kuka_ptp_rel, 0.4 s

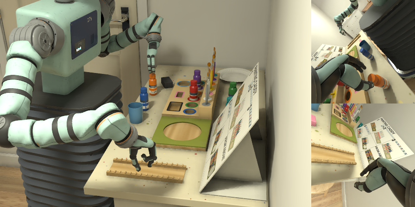R joints 16 56 -1 100 106 -88 -12, 453 -360 121, 0 0 -100, 63 77 0, 12, tips 13 22 104, 13 57 106, 5 36 62. L joints -20 31 32 138 130 -129 -11, 210 329 125, 1 0 -100, -32 95 0, 38, tips 13 -14 105, 18 -64 105, 3 -65 105. Torso joints 269. Base. Camera 843 -1239 780, -33 84 -44, 94 35 -3

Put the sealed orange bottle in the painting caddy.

R: PTP_REL {A1 -0.05, A2 0.01, A3 0.04, A4 0.04, A5 0.01, A6 0.01, A7 -0.01}
R: GRIP(11.5)
L: PTP_REL {A1 -0.18, A2 -0.75, A3 -0.33, A4 -0.25, A5 -0.59, A6 -0.25, A7 -0.79}
L: GRIP(37.8)
